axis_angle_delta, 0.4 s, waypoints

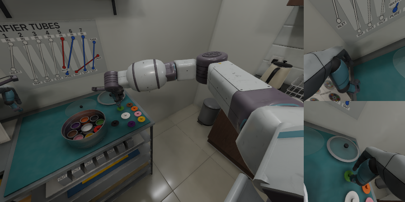R 808 -282 916, 0 1 -100, 81 -59 -1, 7, tips 21 39 153, 24 77 155, 9 54 93. L 1033 187 998, 0 -1 -100, -100 -7 0, 39, tips 22 -17 144, 22 -99 145, 8 -54 93. Base. Camera 197 -55 1419, 60 -50 -62, -64 -77 0

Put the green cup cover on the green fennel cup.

right position: 0.0 0.1 -2.8; gripper: 0.7; thumb: 0.0 0.0 0.0; index: 0.0 0.0 0.1; middle: 0.0 0.0 0.0
left position: 0.0 0.0 0.0; gripper: 3.9; thumb: 0.0 0.0 0.0; index: 0.0 0.0 0.0; middle: 0.0 0.0 0.1
base: 0.0 0.0 0.0
